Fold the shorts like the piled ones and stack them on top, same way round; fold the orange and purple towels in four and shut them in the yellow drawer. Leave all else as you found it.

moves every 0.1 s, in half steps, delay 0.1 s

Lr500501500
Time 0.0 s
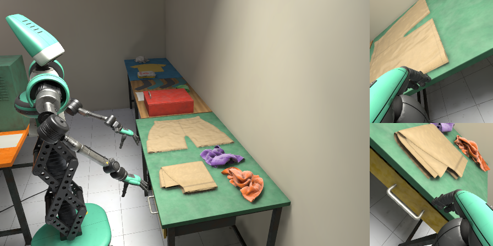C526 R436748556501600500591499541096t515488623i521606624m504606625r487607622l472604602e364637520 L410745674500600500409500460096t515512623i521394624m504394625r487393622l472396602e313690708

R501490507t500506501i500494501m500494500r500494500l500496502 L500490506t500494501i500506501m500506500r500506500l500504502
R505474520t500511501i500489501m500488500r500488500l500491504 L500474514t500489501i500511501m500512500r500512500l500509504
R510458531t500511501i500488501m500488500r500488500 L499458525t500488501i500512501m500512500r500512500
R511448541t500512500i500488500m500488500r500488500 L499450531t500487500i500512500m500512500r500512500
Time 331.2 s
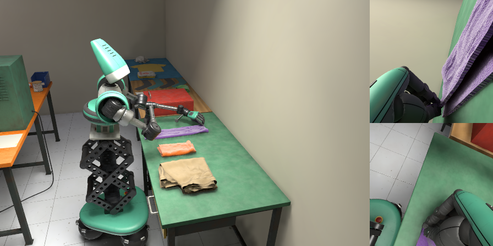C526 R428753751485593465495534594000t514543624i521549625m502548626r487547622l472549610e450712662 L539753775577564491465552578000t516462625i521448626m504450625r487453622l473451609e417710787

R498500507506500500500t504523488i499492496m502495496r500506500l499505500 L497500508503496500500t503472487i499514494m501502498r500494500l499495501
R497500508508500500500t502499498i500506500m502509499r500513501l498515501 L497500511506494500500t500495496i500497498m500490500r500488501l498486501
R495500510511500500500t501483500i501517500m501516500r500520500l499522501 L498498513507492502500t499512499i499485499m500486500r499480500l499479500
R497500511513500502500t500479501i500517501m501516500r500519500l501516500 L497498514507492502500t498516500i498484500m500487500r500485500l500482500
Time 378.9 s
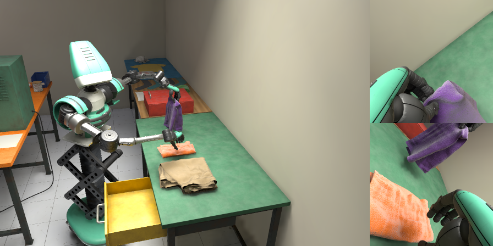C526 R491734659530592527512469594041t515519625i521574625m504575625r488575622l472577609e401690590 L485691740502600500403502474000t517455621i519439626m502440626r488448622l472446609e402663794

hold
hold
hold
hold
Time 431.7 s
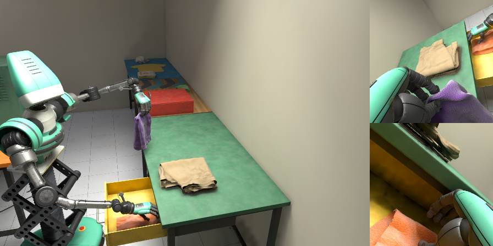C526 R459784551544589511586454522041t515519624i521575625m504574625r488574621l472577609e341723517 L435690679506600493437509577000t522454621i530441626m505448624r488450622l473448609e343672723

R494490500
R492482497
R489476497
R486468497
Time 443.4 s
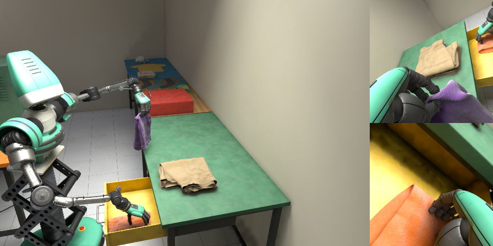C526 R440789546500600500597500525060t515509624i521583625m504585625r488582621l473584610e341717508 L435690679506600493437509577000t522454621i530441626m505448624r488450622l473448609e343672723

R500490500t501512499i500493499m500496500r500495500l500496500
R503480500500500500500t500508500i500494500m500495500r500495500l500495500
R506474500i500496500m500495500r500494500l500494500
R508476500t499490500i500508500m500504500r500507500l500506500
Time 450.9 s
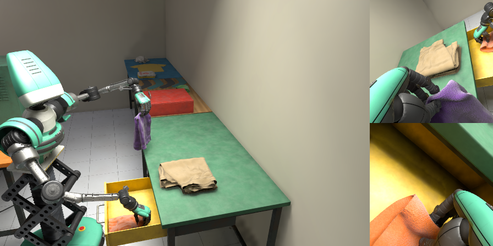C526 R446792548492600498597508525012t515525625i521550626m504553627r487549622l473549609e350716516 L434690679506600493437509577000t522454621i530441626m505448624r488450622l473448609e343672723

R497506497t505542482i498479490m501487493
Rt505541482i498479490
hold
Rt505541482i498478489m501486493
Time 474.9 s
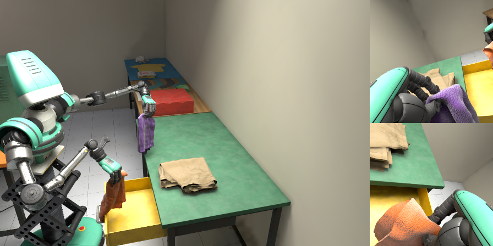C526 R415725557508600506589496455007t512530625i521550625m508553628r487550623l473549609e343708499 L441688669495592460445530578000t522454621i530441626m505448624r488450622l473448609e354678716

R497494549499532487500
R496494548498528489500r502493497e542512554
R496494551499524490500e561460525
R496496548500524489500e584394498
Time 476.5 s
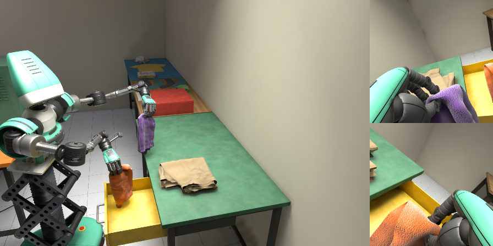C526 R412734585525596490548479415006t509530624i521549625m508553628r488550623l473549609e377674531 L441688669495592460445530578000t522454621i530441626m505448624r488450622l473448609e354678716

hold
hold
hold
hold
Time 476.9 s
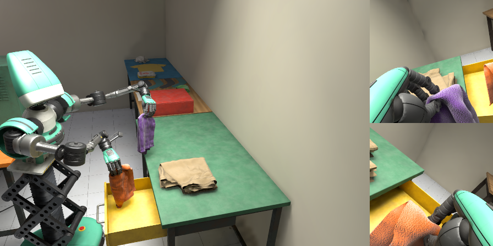C526 R412734585525596490548479415006t509530624i521549625m508553628r488550623l473549609e377674531 L441688669495592460445530578000t522454621i530441626m505448624r488450622l473448609e354678716

hold
hold
hold
hold
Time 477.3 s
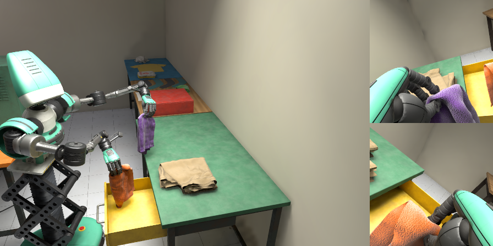C526 R412734585525596490548479415006t509530624i521549625m508553628r488550623l473549609e377674531 L441688669495592460445530578000t522454621i530441626m505448624r488450622l473448609e354678716

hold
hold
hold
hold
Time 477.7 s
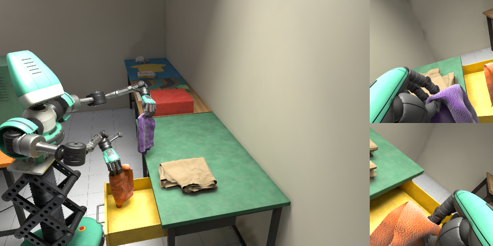C526 R412734585525596490548479415006t509530624i521549625m508553628r488550623l473549609e377674531 L441688669495592460445530578000t522454621i530441626m505448624r488450622l473448609e354678716

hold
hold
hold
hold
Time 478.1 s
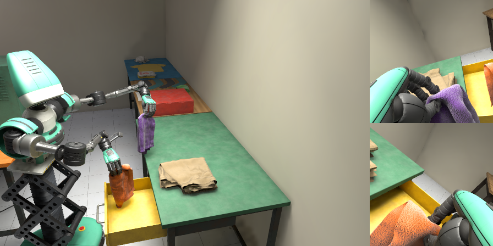C526 R412734585525596490548479415006t509530624i521549625m508553628r488550623l473549609e377674531 L441688669495592460445530578000t522454621i530441626m505448624r488450622l473448609e354678716

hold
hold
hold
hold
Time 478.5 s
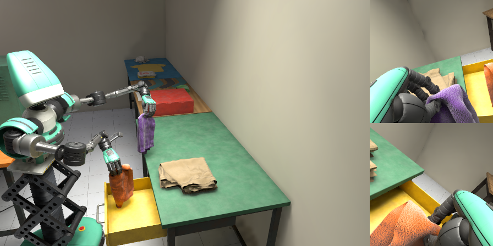C526 R412734585525596490548479415006t509530624i521549625m508553628r488550623l473549609e377674531 L441688669495592460445530578000t522454621i530441626m505448624r488450622l473448609e354678716

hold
R500502500500502500500
R500510497
R502520493500504503500e501496501
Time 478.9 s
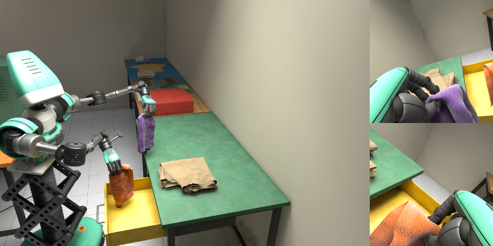C526 R412735585525596490547479415006t509530624i521549625m508553628r488550623l473549609e377674531 L441688669495592460445530578000t522454621i530441626m505448624r488450622l473448609e354678716

R503530486500506506500e501490501
R506536483500506506500e500498500
R505538482500506506500
R506538480501506507500
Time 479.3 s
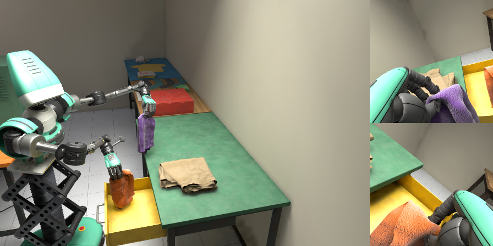C526 R413743582520597489545481413006t509530624i521549625m508553628r488550623l473549609e377674531 L441688669495592460445530578000t522454621i530441626m505448624r488450622l473448609e354678716

R508534479501504507500
R509532478500504506500
R509532475500504503500
R509530472500504503500
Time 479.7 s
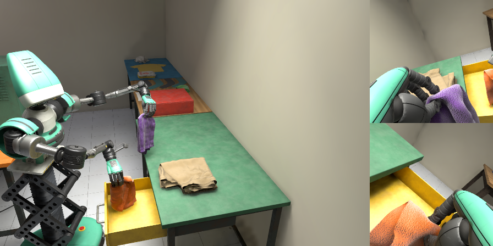C526 R415751577516598489543483411006t509530624i521549625m508553628r488550623l473549609e376678529 L441688669495592460445530578000t522454621i530441626m505448624r488450622l473448609e354678716

R509528469500504503500
R512528469500504503500
R514528468501504501500e496504487
R514526468503504503500
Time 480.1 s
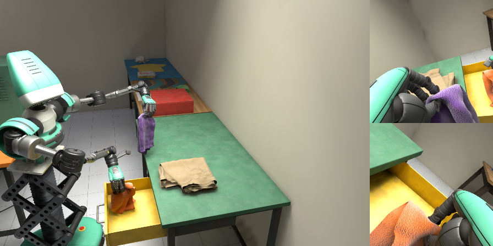C526 R418758570513599489541485410006t509530624i521548625m508553628r488550623l473549609e375680526 L441688669495592460445530578000t522454621i530441626m505448624r488450622l473448609e354678716

R512526466501504504500
R512526466
R512526466499502501500
R511524468499504501500
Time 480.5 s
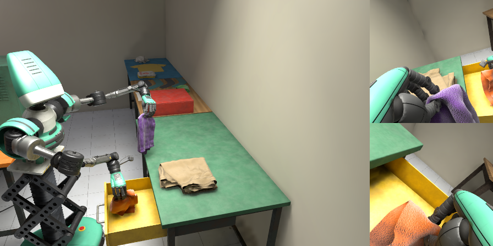C526 R421763563511599489539485409006t509530624i521548625m508553628r488550623l473549609e374682523 L441688669495592460445530578000t522454621i530441626m505448624r488450622l473448609e354678716

R511524468499504501500
R511524468497502503500
R512526466497502503500
R512524466497504503500
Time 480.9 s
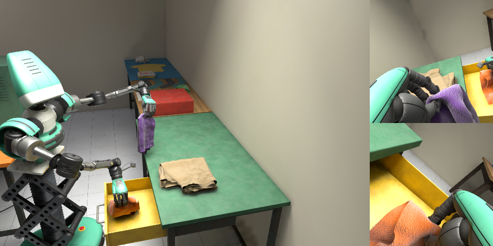C526 R423769556509599487538485409006t509530624i521548625m508553628r488550623l473549609e373684521 L441688669495592460445530578000t522454621i530441626m505448624r488450622l473448609e354678716

R512522466
R511522465497502500500
R510524466496502501500
R511526468496504501500
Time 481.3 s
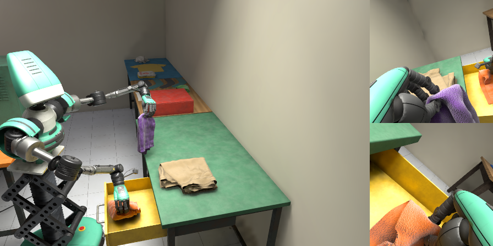C526 R426774549507599485536483408006t509530624i521548625m508553628r488550623l473549609e372686520 L441688669495592460445530578000t522454621i530441626m505448624r488450622l473448609e354678716

R511524468494504500500
R511524468494502497500
R511526468494502497500
R510526466494504497500
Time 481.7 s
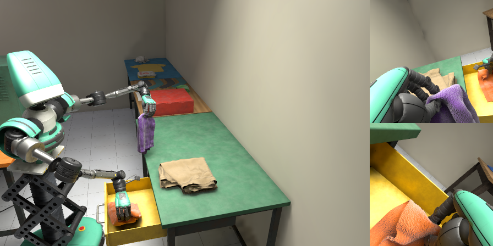C526 R428780542507598481534479408006t509530624i521548625m508553628r488550623l473549609e371690521 L441688669495592460445530578000t522454621i530441626m505448624r488450622l473448609e354678716

R509526469493504498500
R509524469493502498500
R508520476494502497500
R505514482
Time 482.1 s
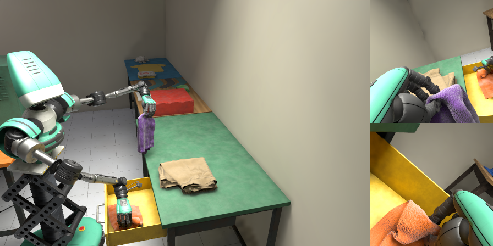C526 R430785535508597476532475409006t508530624i521549625m508553628r488550623l473549609e370693522 L441688669495592460445530578000t522454621i530441626m505448624r488450622l473448609e354678716

hold
R500500497499500499500
hold
hold
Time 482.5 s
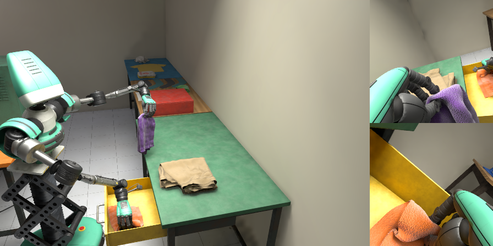C526 R431786534509597476532474409006t508530624i521549625m508553628r488550623l473549609e370694523 L441688669495592460445530578000t522454621i530441626m505448624r488450622l473448609e354678716

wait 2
Rt511539483i498480490
Rt509527490i499492496m497492494r500502498l498507501
Rt507505498i500512501m496510498r500512500l498516501
Rt507490500i500520500m498520498r500520500l499523500
Rt507486501i500521500m498516498r500521499l500517500
Rt504484501i500520498m499514498
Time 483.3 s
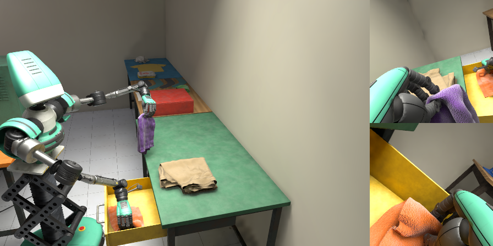C526 R431786534509597476532474409022t514528624i521563626m505567626r487566623l471568610e370694523 L441688669495592460445530578000t522454621i530441626m505448624r488450622l473448609e354678716

Rt501493500i500509499m499505499r500506499l501506499
Rt499499500i500502500m500502500
Rt499502500
R500496500
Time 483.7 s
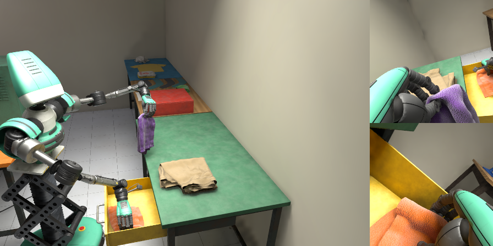C526 R431786534509597475532474409043t516518624i521575625m504575625r487575622l472576609e370694523 L441688669495592460445530578000t522454621i530441626m505448624r488450622l473448609e354678716

R500494500
R499492499
R499492499
R500492500
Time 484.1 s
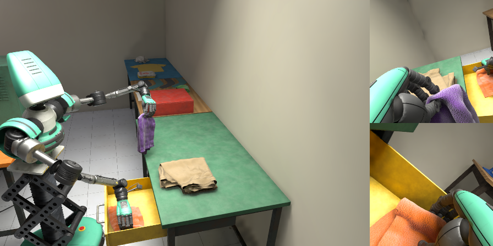C526 R431784534509597475531474409041t515519624i521574625m504575625r487575622l472576609e370693522 L441688669495592460445530578000t522454621i530441626m505448624r488450622l473448609e354678716

R501492501
R500492500e504490502
R500492500
R500492500
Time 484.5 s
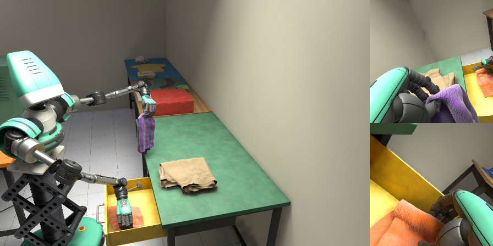C526 R431783534509597475531474409041t515519624i521574625m504575625r487575622l472576609e370691522 L441688669495592460445530578000t522454621i530441626m505448624r488450622l473448609e354678716

R499494499
hold
R500498500
hold
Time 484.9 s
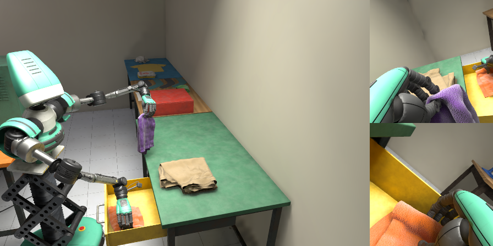C526 R431782534509597475531474409041t515519624i521574625m504575625r487575622l472576609e370691521 L441688669495592460445530578000t522454621i530441626m505448624r488450622l473448609e354678716

hold
R498482507501498501500t500496500i500503500m500503500r500503500l500504500
R497466514501496501500t500494500i500506500m500506500r500506500l500506500
R497454514501492501500m500505500r500505500
R495452510504488502500l500503500
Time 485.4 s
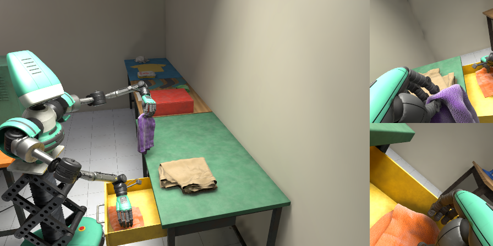C526 R430775537509597477536475410051t515514624i521580625m504580625r487580622l472582609e370687519 L441688669495592460445530578000t522454621i530441626m505448624r488450622l473448609e354678716

R500452506506480503500
R500456500506472503500e491456459
R501462499506468503500
R501464499506466503500
